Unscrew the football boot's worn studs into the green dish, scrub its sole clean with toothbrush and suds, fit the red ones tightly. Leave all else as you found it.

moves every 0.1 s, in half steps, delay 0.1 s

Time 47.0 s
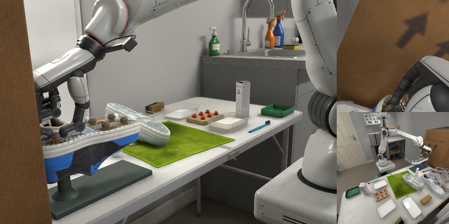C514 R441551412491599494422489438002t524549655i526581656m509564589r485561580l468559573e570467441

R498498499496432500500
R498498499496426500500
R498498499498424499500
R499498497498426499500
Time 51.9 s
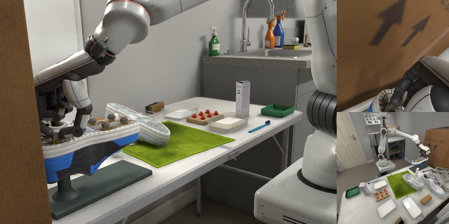C514 R441551413488599502401488507002t524548655i526581657m509562599r486558588l470557580e579464436

R502500501500466500500
R502500501500468500500t501505498
R502502501497468501500
R500502500497468501500
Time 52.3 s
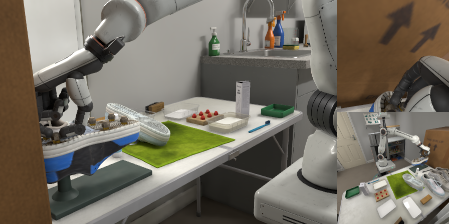C514 R441551413488599499402488482002t524548655i526581657m509562598r486558587l470557579e579464438

R500500500498466499500
R500500500498462499500
R501500498498456499500
R501500498500452500500
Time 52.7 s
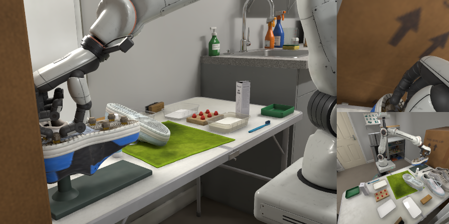C514 R441551413489599496409488460002t524548655i526581657m509562598r486558587l470557579e575465440

R501500498497444501500
R499500497497436501500
R498500499498430499500
R499500497498424499500t502507497m500500498r499501499l500500499
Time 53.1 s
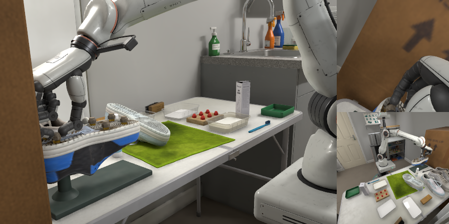C514 R440551412491599492434488426002t524548655i526580657m509562598r486558587l470557579e565469442

R499500497498424496500m500500497r499501498l500500498
R501500498498430496500t501508496i500496498m500501497r500501497l500500498
R501500498499434497500t501509496m500501497r500501497l501501498
R502498497499440497500i500495498l501501498
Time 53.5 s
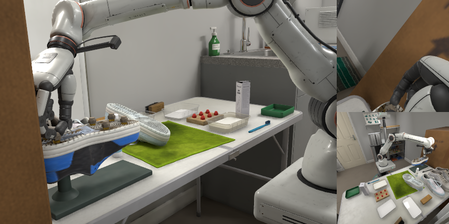C514 R440551411496599489483488402002t525548655i526580657m509562595r486559585l469557577e546482445

R502498497500452496500t501510495i501494497m500500498r500501498l500501498
R504500498500474496500m500500498r500501497l500501498
Rt501511495i501493497m500501497l500501498
hold
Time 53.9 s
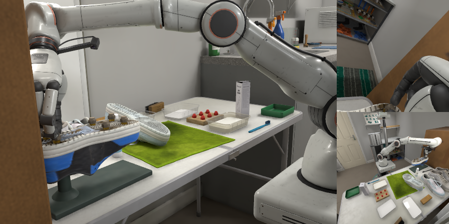C514 R440551411501599488517488402002t525548655i526580656m509563592r486560582l469559574e532497445

Rm500501498r499501498l500500499
R503498499t501507497i501496498m500500499r500501499
Rt500502499i500499499m500500501r500500501
R504496500501506498500t500499500i500501500l500500501
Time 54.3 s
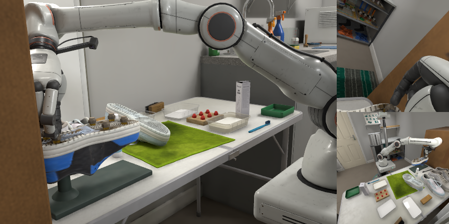C514 R440551411502599488517488402002t525548655i526580657m509564590r486561580l469559573e531498445

R504492500501524498500t500498500i500502500
R503490502502544501500t500498500i500503500
R505490503502558501500t500497500i499504500m500499501
R504490505502566501500i499506500m500498506r500497504l502497504
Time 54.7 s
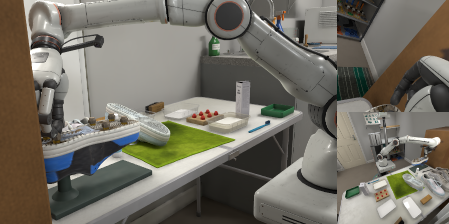C514 R440550411500599488495488401006t525546655i526583656m509564591r486560581l468559574e542485445

R504494505501572503500t500499500m499499508r500498506l501499504
R505496503501574503500m499500509r500499506l501498507
R508496502502574504500m500500503r500500505l501499506
R506496501502572504500t500501500m500500503r500501504l501498504
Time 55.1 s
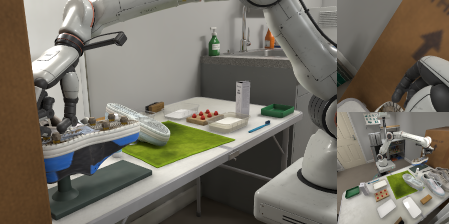C514 R440550412496599489451488414010t524545655i525588657m509562599r486558587l469557579e557474444

R505496503502566504500m500500503r500500503l500500502
R505498503503556502500r500500503l500500502
R506498501503548502500m500500503r500499502
R504498500503542502500r500499502
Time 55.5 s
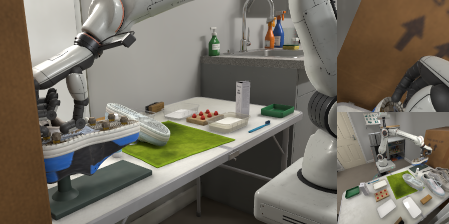C514 R441550412491599494414489451009t524545655i525589657m509562603r486558593l469556584e574465440

R504500500503538502500m500500502
R503500499502536501500
R503502499502532501500
R503502499503530502500
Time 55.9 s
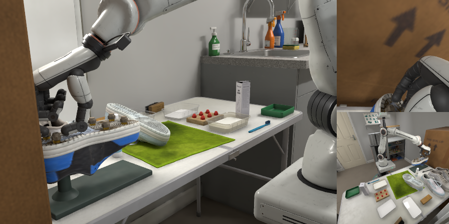C514 R441550413489599496404489474008t524545655i525589657m509562605r486557594l469556585e578464439

R503502502503530502500
R502500501502530501500
R503500499502528501500
R503500499502526501500
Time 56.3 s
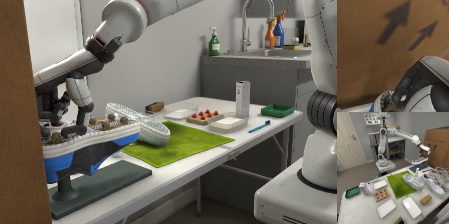C514 R441551413488599499401488496008t524545655i525589657m509562605r486557594l469556585e579464437

R502498501502516501500
hold
hold
hold
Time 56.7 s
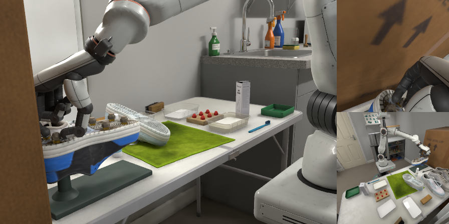C514 R441551413488599501401488508008t524545655i525589657m509562605r486557594l469556585e579464436

Rt500505500i501495500
hold
Ri500495500
Rt500498499i500495500
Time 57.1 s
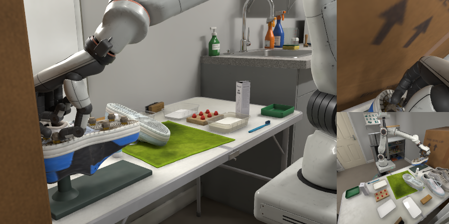C514 R441551413488599501401488508004t524548655i526584657m509562605r486557594l469556585e579464436

Ri500495500
Rt500501499i500498499
Rt501505498i501497497m500500497r500500497l501500498
Rm500500496r500500496l501500496
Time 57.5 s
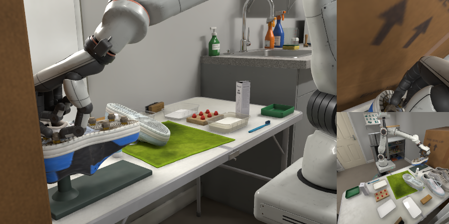C514 R441551413488599501401488508003t524547654i526582656m509562605r486557593l470556584e579464436

R502500501500492500500t500505499i500496499m500500495r500500496
R502500501500480500500m500500496r499501497l500501497
R502500501500474500500r499501497
R502500501500470500500m500500498
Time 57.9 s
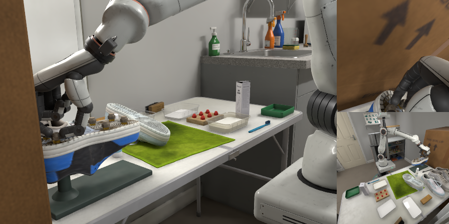C514 R441551413488599500401488499003t524548655i526582657m509562599r486558589l470557580e580464437

R502502501500470500500
R502502501498470499500
R502502501498470499500
R500502500497468501500
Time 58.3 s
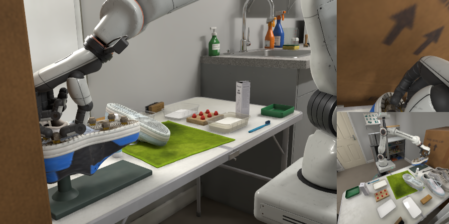C514 R441551412489599498404488474002t524548655i526582657m509562598r486558587l469557579e578464439

R500500500497464501500
R500500500498460499500
R500500500498456499500
R500500500497450501500
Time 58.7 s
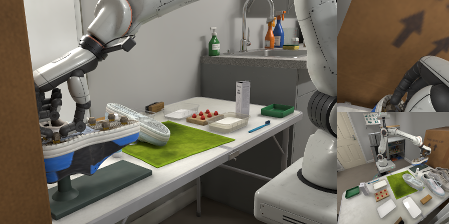C514 R441551412490599495414489451002t524548655i526582657m509562598r486558587l469557579e574465440

R500500500497442501500
R498500499498434499500
R498500499498428499500
R498500499498424499500
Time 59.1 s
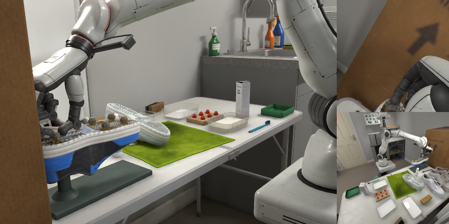C514 R441551412493599491444489418002t524548655i526581657m509562598r486558587l469557579e563470443

R498500499498426499500
R499500497498430499500
R499500497498438496500
R501500498498446496500t500506497m500500499r500501499l501500499
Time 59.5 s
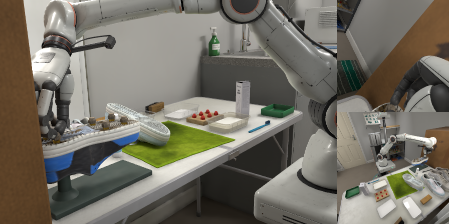C514 R441551411498599489494489401002t525548655i526581657m509562598r486558587l469557579e544484445

R501500498499462497500
R501500498499482497500t500507497i501496498m500501498r500501497l500501498
Rt500508497i501494497m500501497r500501497l500501497
hold
